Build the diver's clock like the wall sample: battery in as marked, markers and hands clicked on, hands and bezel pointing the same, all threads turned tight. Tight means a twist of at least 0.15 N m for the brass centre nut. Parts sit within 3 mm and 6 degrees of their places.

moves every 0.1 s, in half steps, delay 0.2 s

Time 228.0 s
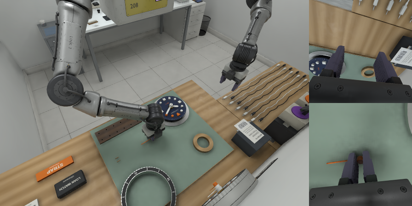C551 R500684348500600500583500556013e428600342 L594646401500600501564500423060e623566469

R532432557500558500500
R533452560500562500500
R533472560500562500500
R534490561502562501500
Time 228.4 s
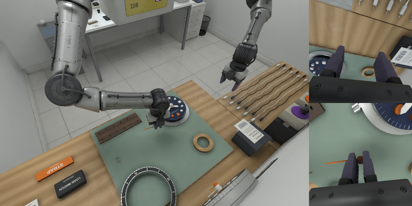C551 R505669357500600500597500525013e429599342 L594646401500600501564500423060e623566469

R534498561500562500500
R532502561500562500500
R532502561500564500500
R533506560500564500500
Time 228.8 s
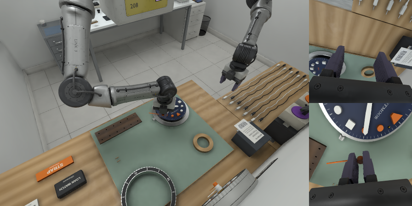C551 R512666370500600500598500480013e435607348 L594646401500600501564500423060e623566469

R534510558500562500500
R529514554500556500500
R525514546500548500500
R518512533500536500500
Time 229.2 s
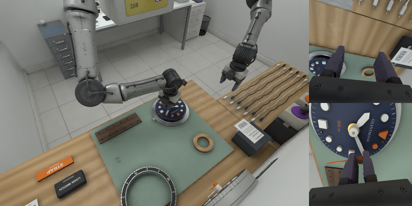C551 R518666381500600500582500442013e441616357 L594646401500600501564500423060e623566469

R512508521500524500500
R504504511500512500500
R502502504
hold
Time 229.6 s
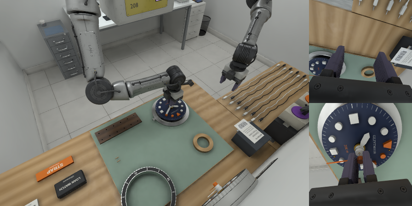C551 R523669390500600500558500419013e445622365 L594646401500600501564500423060e623566469

hold
R500504500
R500508500
R500510500
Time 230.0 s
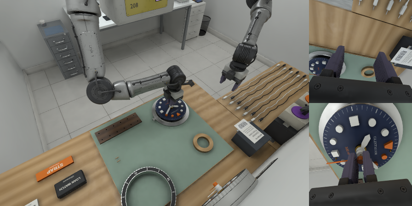C551 R524669391500600501557500418013e446622366 L594646401500600501564500423060e623566469

R501508498
R500508500
R500508500
hold
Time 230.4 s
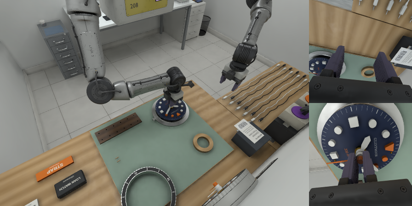C551 R524671391500600501557500418013e446623366 L594646401500600501564500423060e623566469

hold
R500510500497500500500
R500516500
R500522500
R500526500
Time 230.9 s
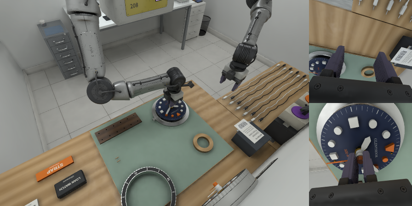C551 R524672391500600500557500418013e446623367 L594646401500600501564500423060e623566469

R498528499 L502500501
R498522499
R498512499
R498504499
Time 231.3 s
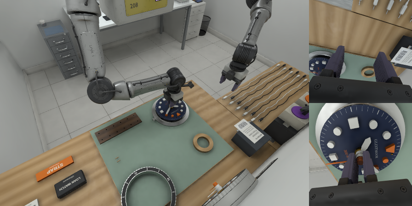C551 R524673391500600500557500418013e446623367 L594646401500600501564500423060e623566469

R498500499
hold
hold
hold
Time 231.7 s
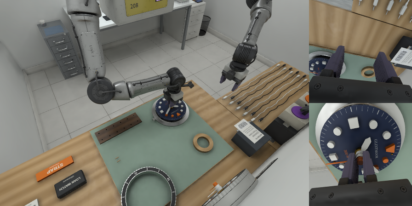C551 R524673391500600500557500418013e446623367 L594646401500600501564500423060e623566469

hold
hold
R500500497
hold
hold
R500500497500500500510
R498500496500502500506
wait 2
R498500499
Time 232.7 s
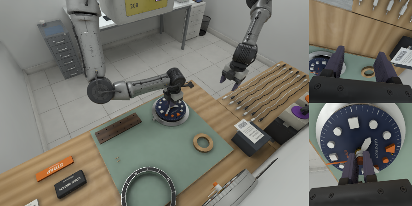C551 R524673391500600500557500418013e445623367 L594646401500600501564500423060e623566469

hold
hold
hold
hold
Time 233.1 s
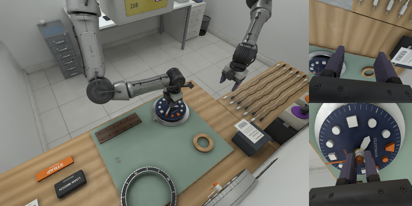C551 R523673390500600500556500417019e445623367 L594646401500600501564500423060e623566469

hold
hold
R502500501
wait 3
R500484497
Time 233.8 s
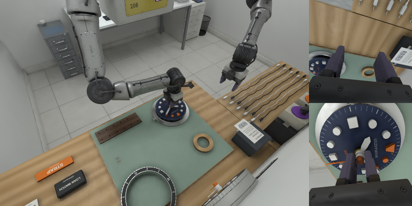C551 R524673391500600500556500417019e446623367 L594646401500600501564500423060e623566469

R497470490500502500510
R489470462500510500500
R480476430500518500500
R471480401500524500500
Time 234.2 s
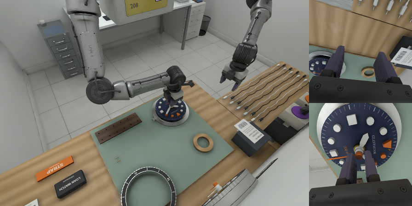C551 R523669389500600500555500417019e445622366 L594646401500600501564500423060e623566469

R470484390500528500500
R468490386500530500500
R466494385500530500500
R465498384499530502500
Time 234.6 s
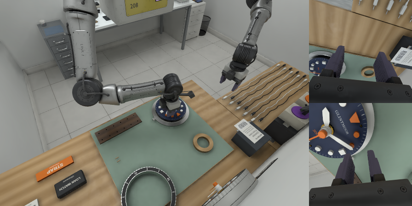C551 R518665368500600500539500408029e438618359 L594646401500600500564500423060e623566469

R467500383499530502500
R468502386500530500500
R468504386500530500500
R466510385500530500500
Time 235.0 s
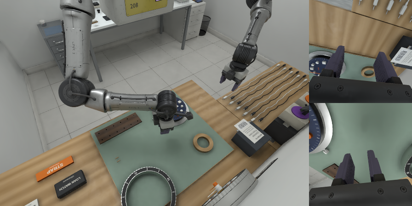C551 R511664344499600500518500402029e430613353 L594646401500600501564500423060e623566469

R469516387500530500500
R471522398498526499500
R475524414498522499500
R482520437499516502500
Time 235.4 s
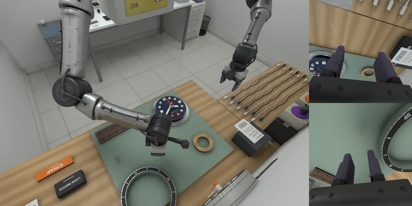C551 R504667319500600501496501400029e429608349 L594646401500600501564500423060e623566469

R491512458499512502500
R497506480
R496504495
hold
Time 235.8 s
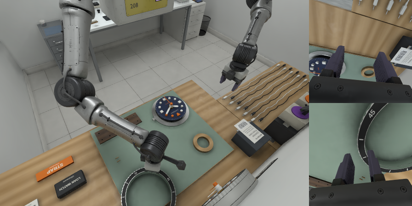C551 R501670307499600500484500401029e432607348 L594646401500600501564500423060e623566469

hold
R500514500
R500530500500500497500
R499536502
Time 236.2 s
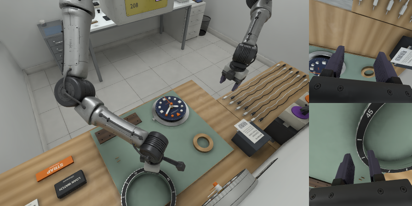C551 R500671307499600500485500401029e432607347 L594646401500600501564500423060e623566469

R500534500
R500530500
R500524500
R500514500
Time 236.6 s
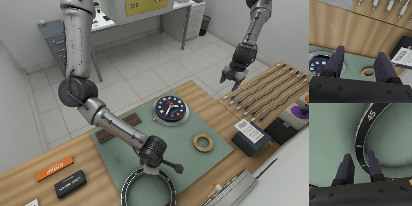C551 R500678307501600500484500401029e434609349 L594646401500600501564500423060e623566469

hold
hold
R500500500500500500471
hold
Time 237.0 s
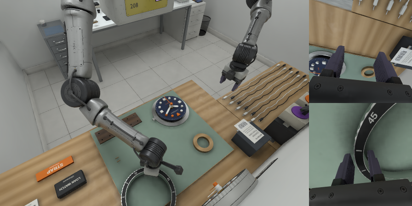C551 R500681307501600500485500401029e435610350 L594646401500600501564500423060e623566469

hold
hold
hold
hold
hold
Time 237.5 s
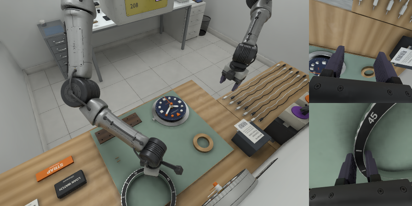C551 R500681307501600500485500401018e435610350 L594646401500600501564500423060e623566469

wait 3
R500484500
R500464500
R501434498
R502414507
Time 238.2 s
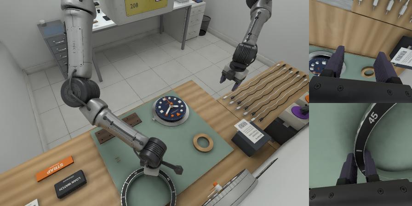C551 R500680307500600501485501401018e435609350 L594646401500600501564500423060e623566469

R512420541
R522442581
R530472610500500500500e484514515
R531490618
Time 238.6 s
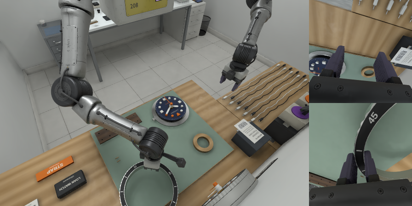C551 R500666308501600500484500401018e429606347 L594646401500600501564500423060e623566469

R531498618499502502500
R532500621
R535500621500500500500
R533500620
